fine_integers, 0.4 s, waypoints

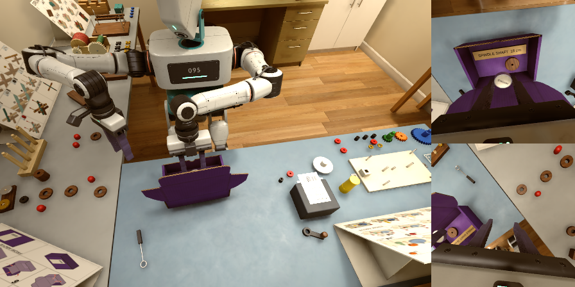R 430 -282 161, 17 1 -98, -71 -69 -13, 60. L 537 -43 121, 30 3 -95, -7 100 1, 48. Base. Camera 880 -28 771, -58 9 -81, 15 99 1
43031,-28191,16062,-28094,11982,-2414,6025,53651,-4284,12092,-1003,28311,250,4831,0,0,0

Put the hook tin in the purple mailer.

43025,-28188,16061,-28080,11974,-2401,6025,54293,-8291,8740,-798,28200,122,3835,-8,-1,5
